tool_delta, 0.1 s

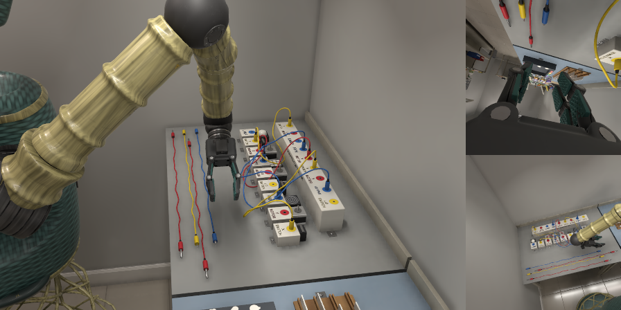R -18 661 934, 9 55 -83, 99 0 11, 50. Base. Camera 810, 0 51 86, 100 -1 0

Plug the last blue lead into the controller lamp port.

R541479518497483498500 B500500500
